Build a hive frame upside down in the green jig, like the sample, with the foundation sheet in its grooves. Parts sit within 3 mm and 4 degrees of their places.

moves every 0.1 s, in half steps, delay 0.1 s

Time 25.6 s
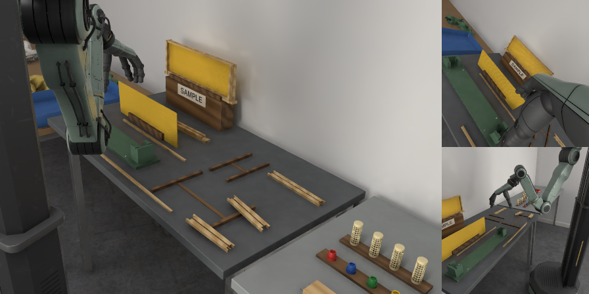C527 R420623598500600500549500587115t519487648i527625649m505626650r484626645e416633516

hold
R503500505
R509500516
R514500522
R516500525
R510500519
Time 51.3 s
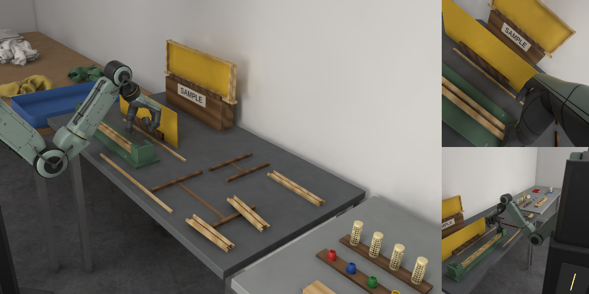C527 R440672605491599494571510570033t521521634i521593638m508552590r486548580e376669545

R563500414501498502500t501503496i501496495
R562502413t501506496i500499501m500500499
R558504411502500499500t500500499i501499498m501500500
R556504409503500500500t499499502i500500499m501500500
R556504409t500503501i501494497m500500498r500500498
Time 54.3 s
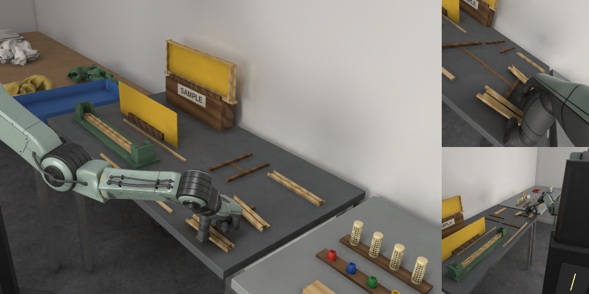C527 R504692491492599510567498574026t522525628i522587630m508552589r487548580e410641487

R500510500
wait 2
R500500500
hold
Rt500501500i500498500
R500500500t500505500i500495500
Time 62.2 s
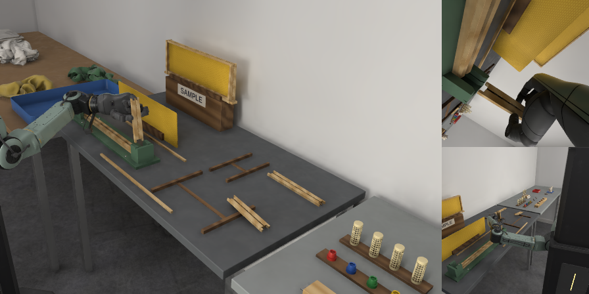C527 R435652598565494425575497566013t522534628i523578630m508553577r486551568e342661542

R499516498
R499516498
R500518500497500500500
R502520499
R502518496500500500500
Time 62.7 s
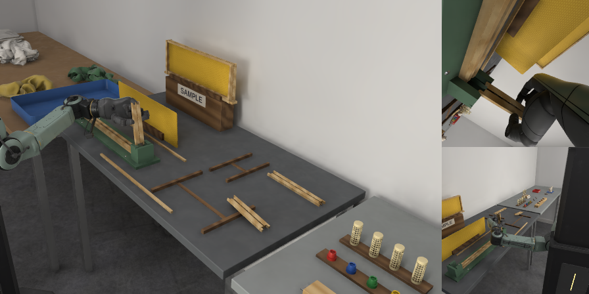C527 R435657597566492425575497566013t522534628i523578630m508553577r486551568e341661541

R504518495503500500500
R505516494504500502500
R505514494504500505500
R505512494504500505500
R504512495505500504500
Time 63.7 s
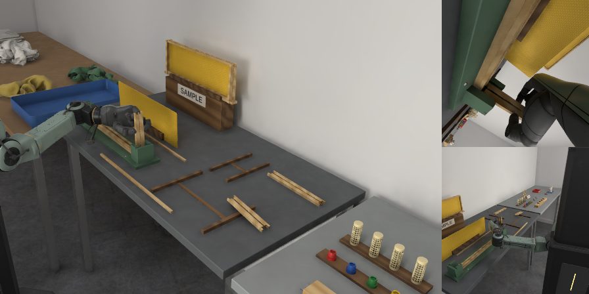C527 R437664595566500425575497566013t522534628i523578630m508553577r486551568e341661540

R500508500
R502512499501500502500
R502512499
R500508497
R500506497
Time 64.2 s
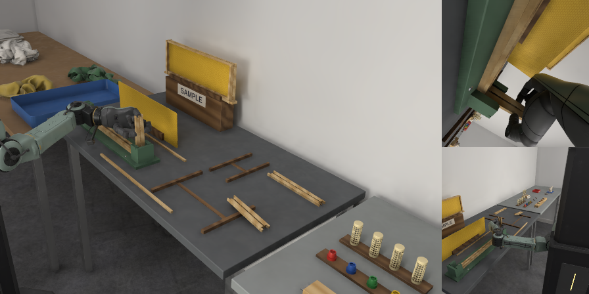C527 R437667595566503425575497566013t522534628i523578630m508553577r486551568e341661540

hold
hold
Rt502514495i503485493m500501499r500501500
R500502500t501507497i501492497
Rt500500499i500499500m500499500r500499500
Rt500499500i499500500m500499501r500499500
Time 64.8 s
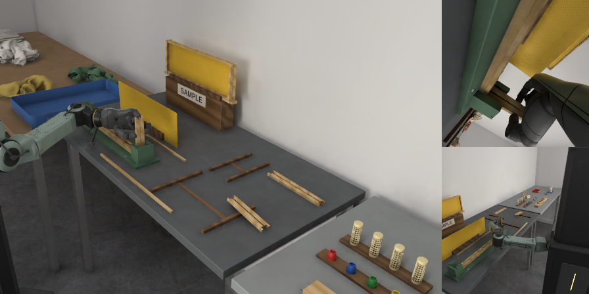C527 R437668595566504425575497566014t522534628i523579631m508554576r486551568e341661539

R498498504i500500499
R488492514t500499500i500500499
R478484527t500498500i500501500
R476472528t500494501i499505500m500500501r500500501
R480460523t500491501i499509500m500499506r500499506
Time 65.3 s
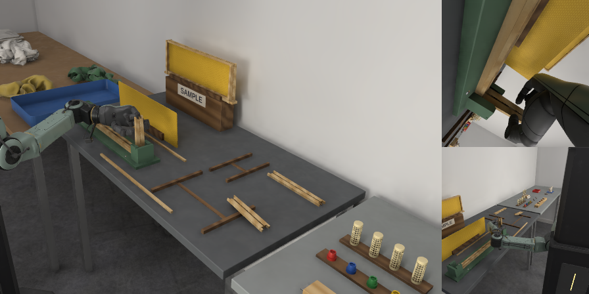C527 R434664600566503425575497566018t522530629i523581631m508553577r486550568e341661542

R485448517508500507500t500494500i499507499m500500507r500498509
R492440509514498515500t500498499m500500507r500498509
R505430496520498520500i500501500m500500507r500499506
R519424483524498522500
R543438464525500523500m500500504r500500502
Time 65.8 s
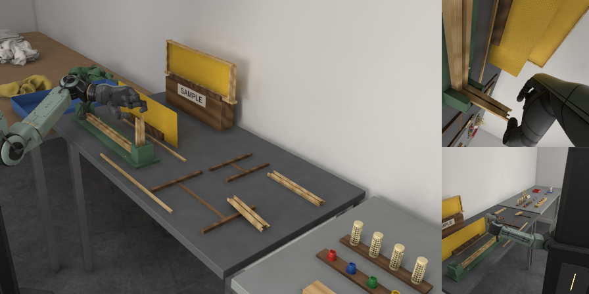C527 R433648600565524428574498567027t522525629i522588630m508552588r487548578e343659546

R566460445525502526500
R580484434523500523500
R585500430522500519500
R582512430521502517500
R581518431518502517500
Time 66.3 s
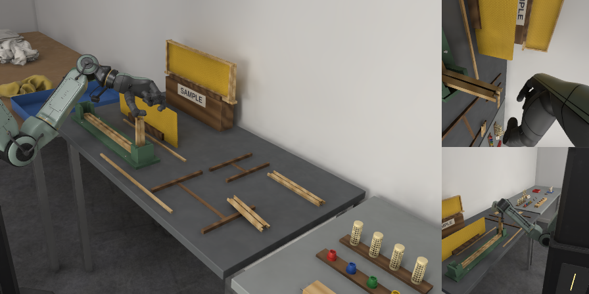C527 R454645583556552436575499566027t522525628i522588630m508553589r487548580e354658543

R582522430517502515500
R582526430517500515500
R581530431518500514500
R581530431517502512500
R581532431515502513500
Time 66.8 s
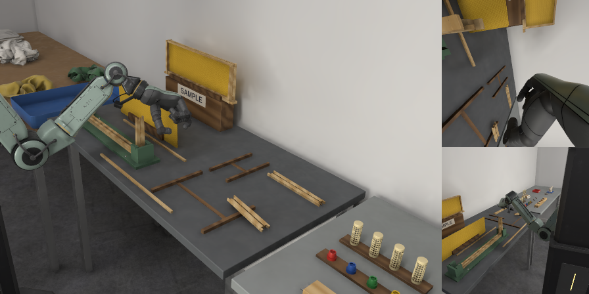C527 R477653564547569445576500565027t522525628i522588630m508553589r487548580e367656536

R581534431515500513500
R578538431517500512500
R578538431517502512500
R578538431518502514500
R578538431518500514500
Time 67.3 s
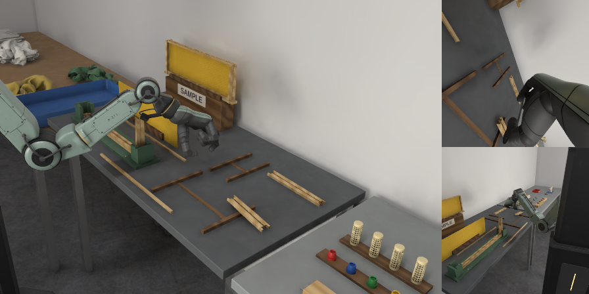C527 R498663545536583457577500564027t522525628i522588630m508553589r487548580e382650528

R577542429518500514500
R575542430518500514500
R565540437517500512500
R559538445517500512500
R552536453516500511500
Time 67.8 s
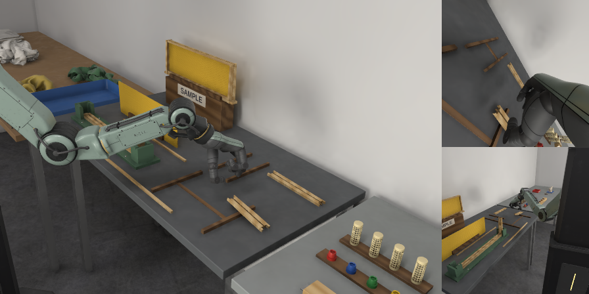C527 R517674528524593471577500564027t522525628i522588630m508553589r487548580e400638518

R542532460514502509500
R535534466513502510500
R529534473513500510500
R518534481509500506500
R508532491505500504500
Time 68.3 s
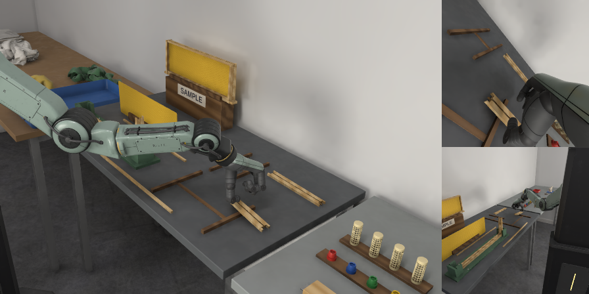C527 R527683519515597483578499563027t522525628i522588630m508553589r487548580e412625510

R502520499
R500504500
hold
R498502501
hold
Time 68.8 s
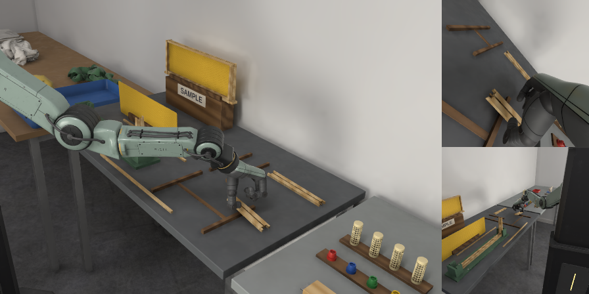C527 R527685519514598484578499563027t522525628i522588630m508553589r487548580e413624510

hold
hold
hold
hold
hold
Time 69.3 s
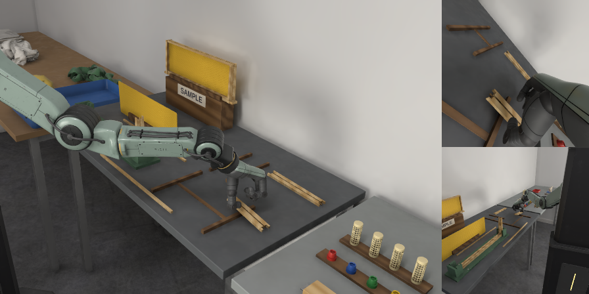C527 R527686519514598484578499563027t522525628i522588630m508553589r487548580e412624510

hold
R502510499
R500522497
R500528497
R500530500
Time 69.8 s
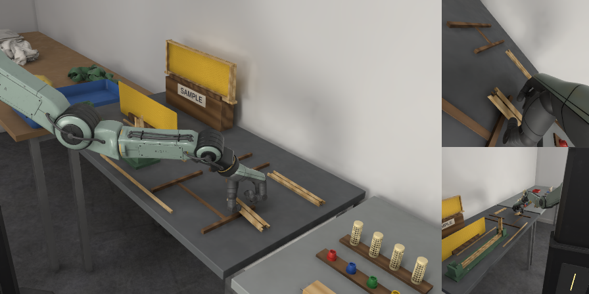C527 R527690519514598484577500563027t522525628i522588630m508553589r487548580e413623510

R500520500
R500510500
hold
hold
hold
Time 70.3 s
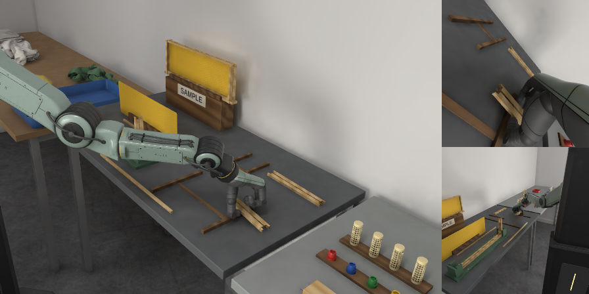C527 R527693519514598484578499563027t522525628i522588630m508553589r487548580e414622510

R500486500
R500470500
R500464500
R498470501
R500484500
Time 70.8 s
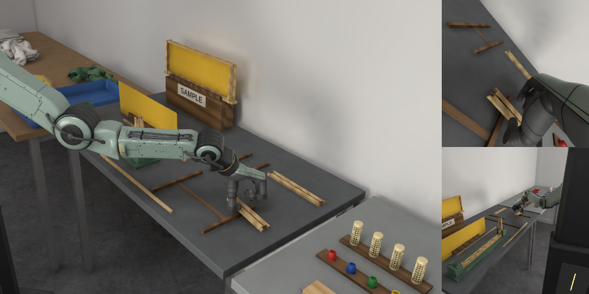C527 R527686519514598484578499563027t522525628i522588630m508553589r487548580e413623510

hold
R500500500
hold
hold
hold
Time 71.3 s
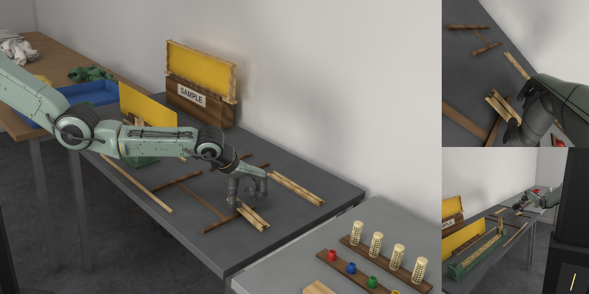C527 R527685519514598484578499563027t522525628i522588630m508553589r487548580e413623510

R499510498
R499522498497502500500
R500530500
R501530502
R500522500
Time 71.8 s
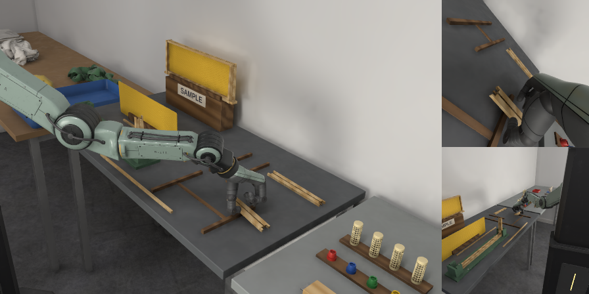C527 R527691519514597482578500562027t522525628i522588630m508553589r487548580e413623510

R500512500
hold
hold
hold
hold
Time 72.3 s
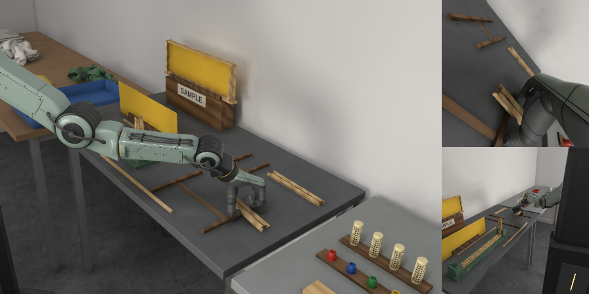C527 R527693519514597482578500562027t522525628i522588630m508553589r487548580e413622510

hold
R500504500t500503501i500496500
R500506500t500505501i500495500
hold
R500506500i501495500
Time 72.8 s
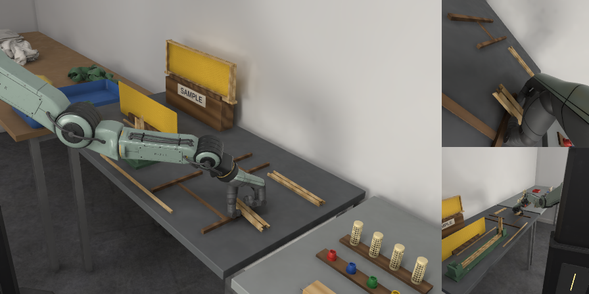C527 R527693519514597482578500562021t521528628i522584630m508553589r487548580e414622510

Ri501495500
Rt501502500i501495500
Rt501502500i501495500
Rt500503500i500495500
Rt501499500i500499500
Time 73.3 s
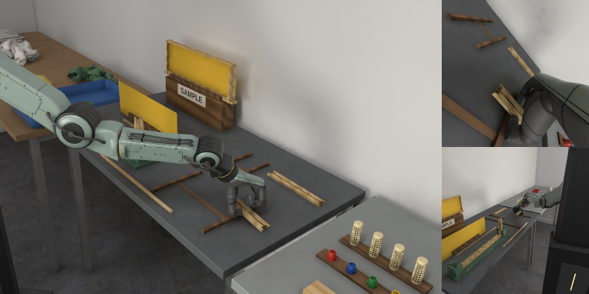C527 R527693519514597482578500562016t522530628i523578631m508553589r487548580e414622510

R498504501t501505499i501495498m500500498r500501498
R497486500t502511497i502490495m500500496r500500496
R498464501t502515495i503486493
R500450500t501510496i502490495m500500496r500500496
R500454500i502489496m500500496r500500497
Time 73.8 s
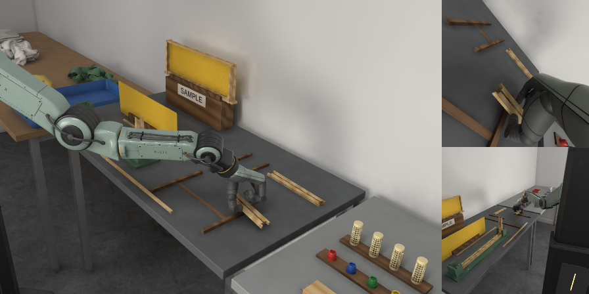C527 R527686519514597482578500563014t523532629i524578630m508553585r487548575e412624510

R500472500t500507498i501492497m500500496r500500497
Rt499506498m500500496r500501497
Rm500500496r500501497
Rr500501497
R497498502m500500497r500501497
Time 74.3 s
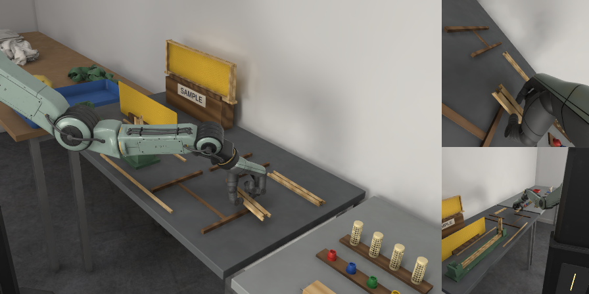C527 R527683519514597482578500562014t523533629i524578631m508553579r487549571e412624510

R488494517502500503500
R475488537508500507500m500501498r500501498
R459480562510500510500
R445476580513500513500t500507497i501491497m500501499r500501499
R438470593515500513500t500509496i501489495
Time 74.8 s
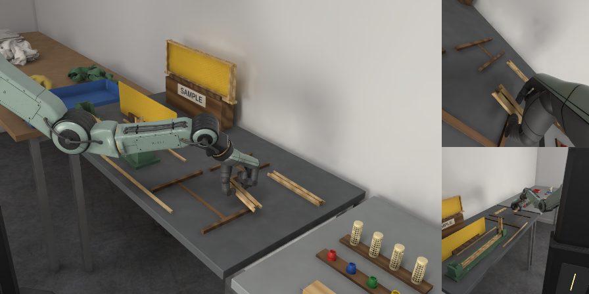C527 R518679532507599489578501563014t523533629i524578631m508554576r486551568e407630515

R433468597517500515500t500511496i502487495
R428468597518498517500t500512495i502486494
R428470597518498517500t501514494i503484493
R428470597516500518500t501516493i503483492
R427470599515500516500
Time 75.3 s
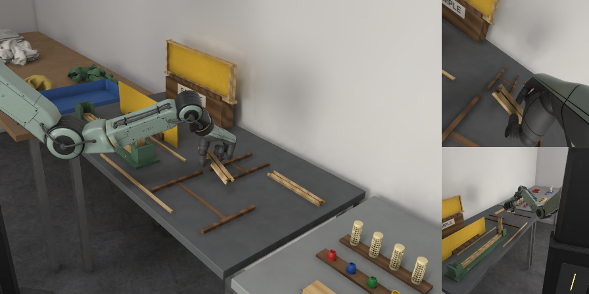C527 R498670560494600505578502563014t522533629i523578631m508554576r486551567e399638523

R426470597517500515500
R424470595518500517500
R424472595518500517500
R423472597517500515500
R422474595517498515500
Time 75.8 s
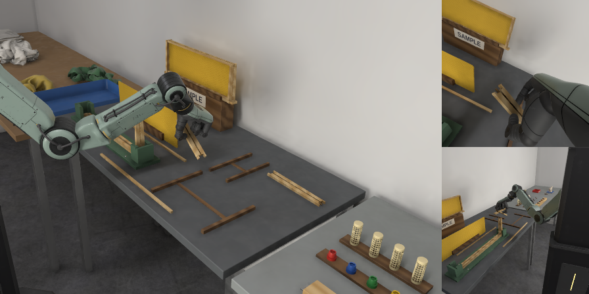C527 R476662587481596520578503563014t522533629i523578631m508554576r486551567e391643532

R420474593518498517500
R418476593518500517500
R416478592517500515500
R414482588517498515500
R413486587519498515500
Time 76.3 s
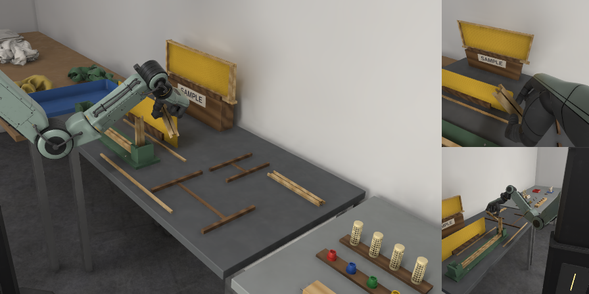C527 R452655613468588534577504564014t522533629i523578631m508554576r486551567e382647539

R410488584519498515500
R408488580519500515500
R405492580519500515500
R404494578519498515500
R403496577519498515500
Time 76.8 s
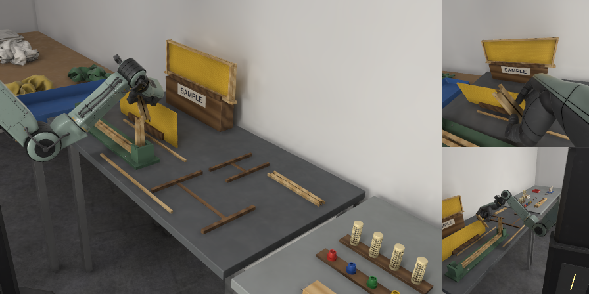C527 R425652637455576548576503565014t522533629i523578631m508554576r486551567e370653543

R400498574519498515500
R399498572519498515500
R399500572521498517500
R398502570523500517500
R398504570523500517500
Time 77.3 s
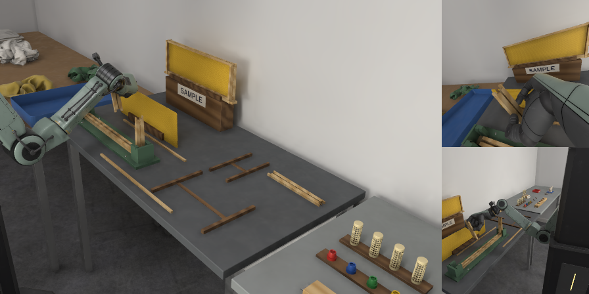C527 R396651658444558560574502567014t522533629i523578631m508554576r486551567e356658543

R397504569525498519500
R397508566525500519500
R405510560526500521500
R417512553526500521500
R448520534518502514500
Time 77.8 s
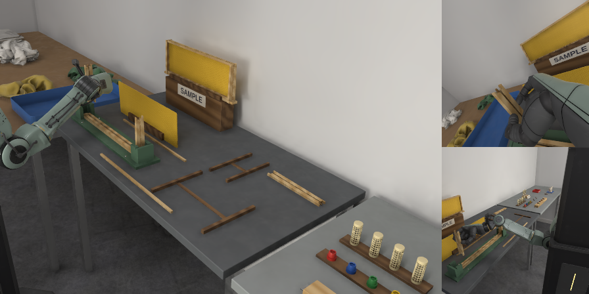C527 R369652676435531569573500568014t522533629i523578631m508554576r486551567e345660542

R477526515510502507500
R494518505505502504500t500514494i503485493
Rt499509496i502489495m500500499r500501499
Rt499506497i502491496
hold
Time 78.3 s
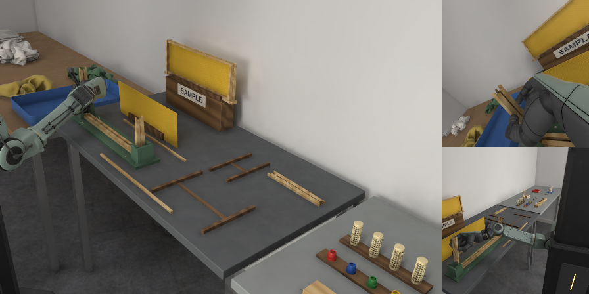C527 R366655679435526571574500567014t522533629i523578631m508554575r486552567e343661541

hold
R503502500500500503500r500500501
R504504502
R502508503500502503500
R501514502
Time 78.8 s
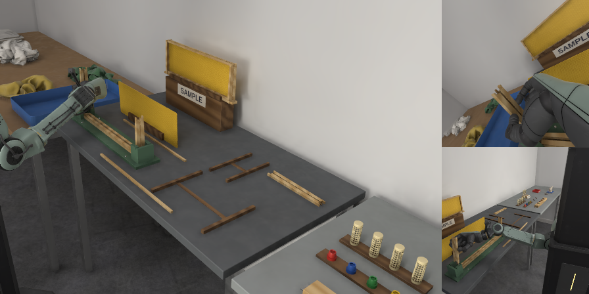C527 R366656679435524572574501567014t522533629i524578631m508554575r486552567e344661541

R498518501
R498518501501500502500
R498518501
R498520501
R497518502499500498500
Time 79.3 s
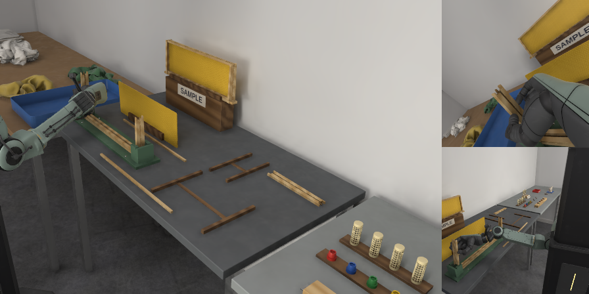C527 R366661680435523572574502567014t522533629i524578631m508554575r486552567e343661541

R495518504
R495516506498500497500
R495514506496500495500
R496512505495500496500
R498510504495500496500
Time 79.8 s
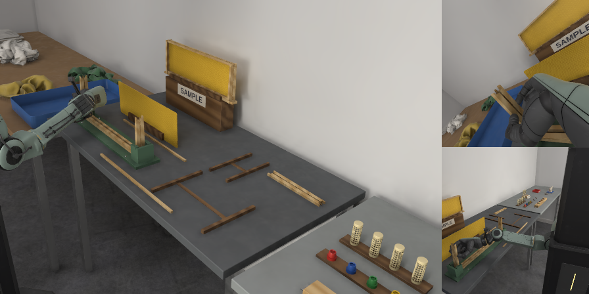C527 R364666681435527571574502567014t521533629i524578631m508554575r486552567e343661541

R498508501
R498506501498500497500
R500504500495500496500
R500502500494500495500
R500506500495500494500
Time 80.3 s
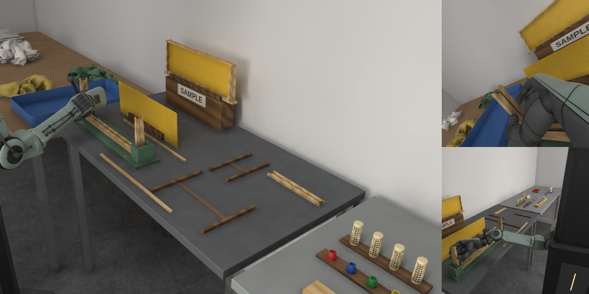C527 R364668681437533570574502567014t522533629i524578631m508554575r486552567e343661542

R498512501498500497500
R498512501
R498510501
R498508501
R500504500
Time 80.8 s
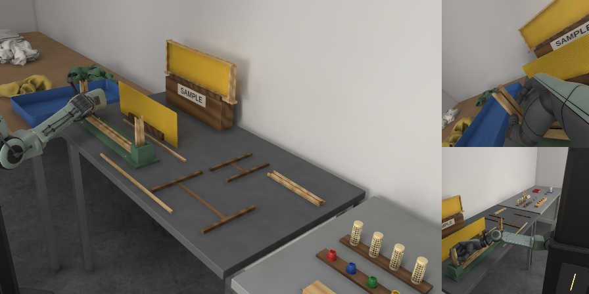C527 R364671682437534570574502567014t522533629i524578631m508554575r486552567e343661542

hold
R500500500
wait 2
R500500500t501505498i501493498
Rt500502499i500498499
Rt500499500i500501500
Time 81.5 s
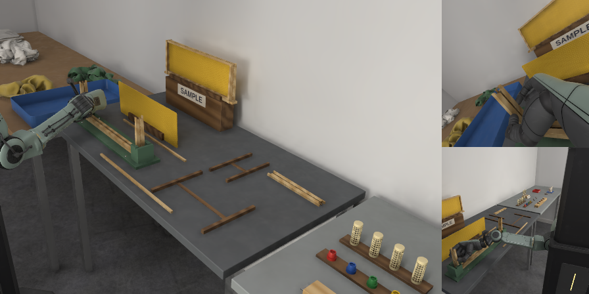C527 R364671682437535570574501567014t522533629i524578631m508554575r486552567e343661542

R502498499
R508494491t500498500i500501500
R514490482
R519482475t500497500i500503500
R521476474t500494500i499507499m500499506r500498505
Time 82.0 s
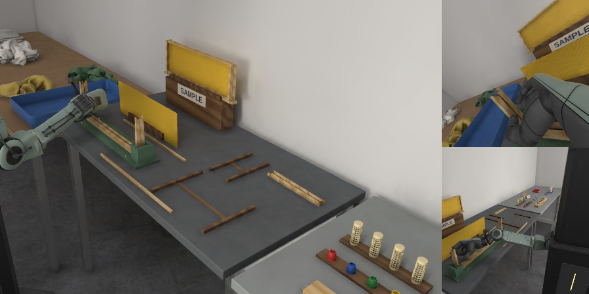C527 R367669678437534570575501567018t522530629i524580632m508554575r486552567e343661540

R515472481t500493500i499508499m500499507r500499506
R510474487t501496500m500500507r500499506
R505484494t500499500m500500507r500499506
Rm500500507r500498505
Rm500499506r500498505
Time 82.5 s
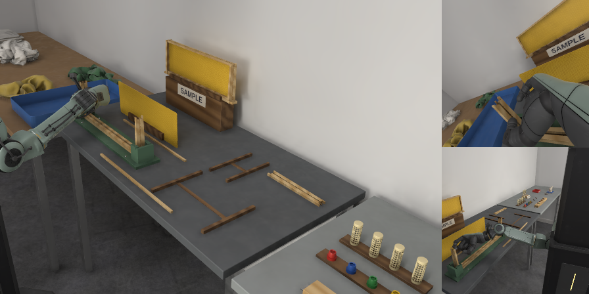C527 R370664675437535570575502567027t522524629i523588631m508553586r487550577e344661539

hold
hold
hold
hold
hold
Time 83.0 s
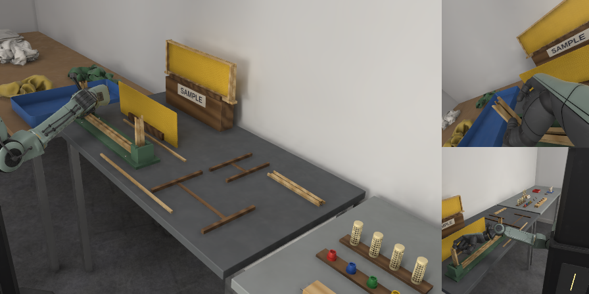C527 R370664675437534570574501567027t522525629i523588631m508552589r487548579e344661539

hold
hold
hold
hold
hold
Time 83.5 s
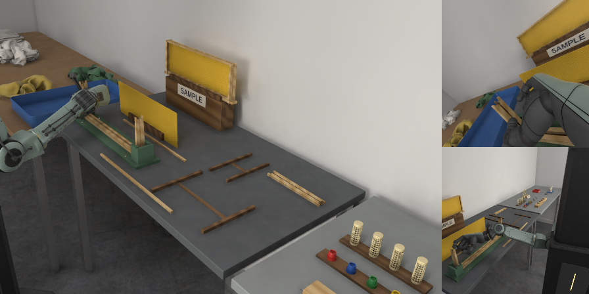C527 R370664675437534570574501567027t522525629i523588631m508552589r487548579e344661539

hold
Rt500499502i499502503m500500502
Rt501492511i499511513m499503518r500498509
Rt502479519i502525519m498517543r499502534
Rt501470516i505531514m497553555r497538561
Rt500470507i505520506m498568541r497569556
Rt497482500m499555517r499567531
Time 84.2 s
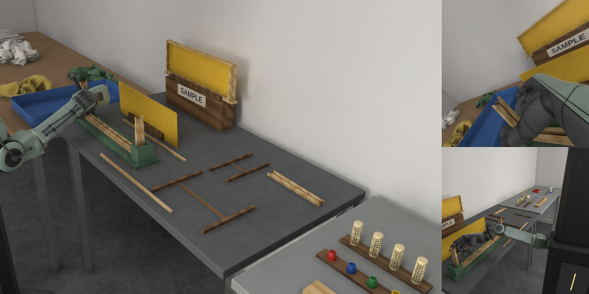C527 R369664675437534570574501567082t523500648i525619650m506583642r485563630e344661539

Rt497493499i502504499m500526502r500540506
Rt497498499i501503499m500510499r500518498
Rm500504500r500511498
Rt499499500
R500498500
